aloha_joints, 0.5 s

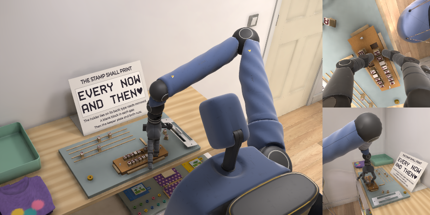R joints 120 29 -117 127 -66 12 33, 602 -85 78, 3 0 -100, -88 47 -3, 71, tips 0 -18 177, 15 24 178, -15 126 155. Torso joints 550. Base. Camera -499 650 1310, 66 -46 -60, -54 -84 6
[2.100, 0.501, -2.038, 2.214, -1.151, 0.218, 0.579, 0.46, 0.000, -0.018, 0.177, 0.015, 0.024, 0.178, -0.015, 0.126, 0.155, 0.550, 0.000, 0.000, 0.000]

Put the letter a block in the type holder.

[2.149, 0.588, -2.106, 2.158, -1.153, 0.268, 0.081, 0.46, 0.000, -0.017, 0.177, 0.015, 0.024, 0.178, -0.015, 0.126, 0.156, 0.550, 0.000, 0.000, 0.000]
